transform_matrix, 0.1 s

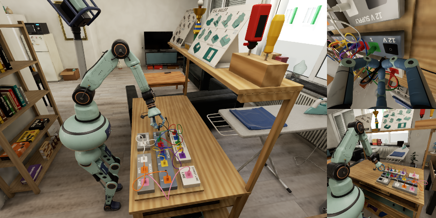R 463 -110 918, 24 -56 -79, 70 67 -26, 8, tips 0 -14 132, 9 4 132, -11 7 132. Base. Camera 358 -978 1580, 13 86 -50, 99 -15 0
matrix: -0.672 0.699 0.244 0.463 0.492 0.668 -0.559 -0.110 -0.553 -0.256 -0.793 0.918; gripper: 0.008; thumb: 0.000 -0.014 0.132; index: 0.009 0.004 0.132; middle: -0.011 0.007 0.132
base: 0.000 0.000 0.000

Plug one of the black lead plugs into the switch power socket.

matrix: -0.669 0.700 0.248 0.462 0.490 0.667 -0.561 -0.112 -0.558 -0.254 -0.790 0.910; gripper: 0.000; thumb: 0.000 -0.009 0.128; index: 0.008 0.005 0.132; middle: -0.006 -0.001 0.127
